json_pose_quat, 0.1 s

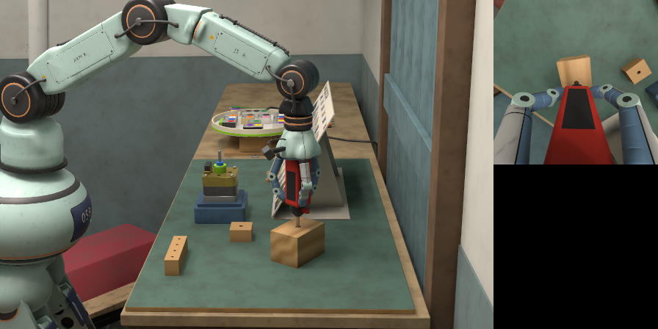R 614 -198 151, 0 -1 -100, -29 96 -1, 39, tips 0 -27 146, 26 17 146, -22 13 145. Base. Camera 611 -1722 693, -7 95 -29, 100 6 -2
{"arm": {"position": [0.614, -0.198, 0.151], "rotation": [0.000, 0.148, -0.989, 0.004], "gripper": 0.039, "thumb": [0.000, -0.027, 0.146], "index": [0.026, 0.017, 0.146], "middle": [-0.022, 0.013, 0.145]}, "base": [0.000, 0.000, 0.000]}

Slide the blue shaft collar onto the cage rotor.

{"arm": {"position": [0.621, -0.174, 0.152], "rotation": [0.000, 0.148, -0.989, 0.002], "gripper": 0.024, "thumb": [0.000, 0.016, 0.116], "index": [-0.021, -0.014, 0.102], "middle": [0.023, -0.013, 0.102]}}
